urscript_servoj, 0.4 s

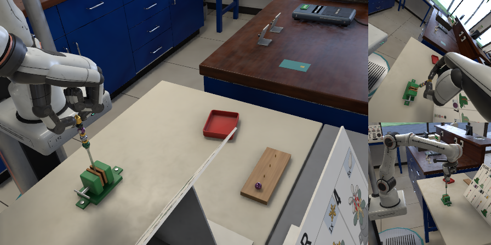R joints 34 13 89 -4 115 -155, 503 -157 188, 2 0 -100, 16 99 0, 0, tips 24 51 154, 26 80 156, 9 64 89, -14 61 79, -31 59 72. Torso joints 409. Camera 992 -451 579, -49 62 -61, 82 57 -8
servoj([0.5868, 0.2191, 1.5588, -0.0760, 2.0052, -2.7128])
rq_move(255)
set_thumb([0.024, 0.051, 0.154])
set_index([0.026, 0.080, 0.156])
set_middle([0.009, 0.064, 0.089])
set_ring([-0.014, 0.061, 0.079])
set_little([-0.031, 0.059, 0.072])
set_torso([0.409])

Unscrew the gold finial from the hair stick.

servoj([0.5549, 0.2850, 1.4703, -0.2125, 2.1652, -2.8879])
set_thumb([0.025, 0.056, 0.152])
set_index([0.027, 0.075, 0.153])
set_ring([-0.015, 0.061, 0.079])
set_little([-0.030, 0.059, 0.072])
